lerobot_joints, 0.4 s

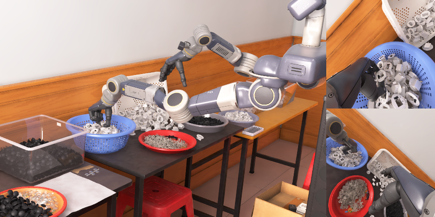R joints 4 89 -62 74 46 -99 57, 577 24 279, 0 0 -100, 100 0 0, 96, tips 15 -12 123, 21 106 124, 4 106 125, -13 107 122, -28 104 102. L joints 15 75 -47 23 52 -54 -11, 763 246 83, 0 0 -100, -98 18 0, 5, tips 17 -32 107, 18 -58 108, 7 -45 63, -10 -43 56, -22 -42 51. Torso joints 425. Camera -501 1616 717, 55 -79 -28, -81 -59 7
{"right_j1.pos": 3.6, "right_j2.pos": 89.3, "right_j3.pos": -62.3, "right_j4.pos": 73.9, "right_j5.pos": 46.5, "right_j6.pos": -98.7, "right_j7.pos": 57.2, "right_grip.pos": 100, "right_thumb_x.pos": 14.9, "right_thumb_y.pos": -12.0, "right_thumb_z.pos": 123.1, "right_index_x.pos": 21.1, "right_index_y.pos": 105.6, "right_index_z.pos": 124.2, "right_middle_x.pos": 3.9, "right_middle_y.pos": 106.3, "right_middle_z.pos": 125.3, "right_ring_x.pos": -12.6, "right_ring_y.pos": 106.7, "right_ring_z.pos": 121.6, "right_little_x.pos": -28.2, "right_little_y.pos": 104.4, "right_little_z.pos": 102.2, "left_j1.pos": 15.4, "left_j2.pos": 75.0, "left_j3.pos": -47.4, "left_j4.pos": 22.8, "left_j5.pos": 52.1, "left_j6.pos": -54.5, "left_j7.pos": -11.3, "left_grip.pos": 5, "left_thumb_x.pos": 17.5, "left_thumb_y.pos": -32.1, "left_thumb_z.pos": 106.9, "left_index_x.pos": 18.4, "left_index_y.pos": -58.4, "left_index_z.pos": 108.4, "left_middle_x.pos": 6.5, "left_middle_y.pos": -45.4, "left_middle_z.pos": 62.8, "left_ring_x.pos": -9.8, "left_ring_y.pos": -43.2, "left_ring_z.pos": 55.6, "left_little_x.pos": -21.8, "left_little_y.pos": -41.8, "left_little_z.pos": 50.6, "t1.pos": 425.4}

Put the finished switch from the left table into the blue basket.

{"right_j1.pos": 3.6, "right_j2.pos": 89.3, "right_j3.pos": -62.3, "right_j4.pos": 73.9, "right_j5.pos": 46.5, "right_j6.pos": -98.7, "right_j7.pos": 57.2, "right_grip.pos": 100, "right_thumb_x.pos": 14.9, "right_thumb_y.pos": -12.0, "right_thumb_z.pos": 123.1, "right_index_x.pos": 21.1, "right_index_y.pos": 105.6, "right_index_z.pos": 124.3, "right_middle_x.pos": 3.9, "right_middle_y.pos": 106.3, "right_middle_z.pos": 125.3, "right_ring_x.pos": -12.6, "right_ring_y.pos": 106.7, "right_ring_z.pos": 121.6, "right_little_x.pos": -28.2, "right_little_y.pos": 104.3, "right_little_z.pos": 102.2, "left_j1.pos": 13.8, "left_j2.pos": 75.4, "left_j3.pos": -46.8, "left_j4.pos": 19.1, "left_j5.pos": 52.7, "left_j6.pos": -52.5, "left_j7.pos": -13.0, "left_grip.pos": 0, "left_thumb_x.pos": 17.2, "left_thumb_y.pos": -34.2, "left_thumb_z.pos": 105.3, "left_index_x.pos": 19.5, "left_index_y.pos": -52.5, "left_index_z.pos": 105.2, "left_middle_x.pos": 6.6, "left_middle_y.pos": -44.6, "left_middle_z.pos": 63.5, "left_ring_x.pos": -10.0, "left_ring_y.pos": -42.6, "left_ring_z.pos": 55.8, "left_little_x.pos": -21.4, "left_little_y.pos": -41.8, "left_little_z.pos": 50.6, "t1.pos": 425.4}
